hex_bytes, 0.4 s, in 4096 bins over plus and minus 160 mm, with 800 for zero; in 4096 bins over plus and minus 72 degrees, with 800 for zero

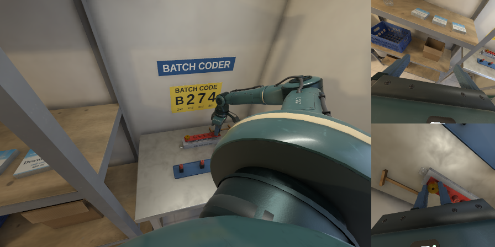R 182 521 569, 0 100 0, -54 0 -84, 25. L -436 244 -200, -30 49 81, 93 -2 36, 110. Base. Head -49 39. Camera 595, 0 63 78, 100 0 0

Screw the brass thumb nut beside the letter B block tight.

8057FD8048038047FDAC1800800800800800800000800800800800800
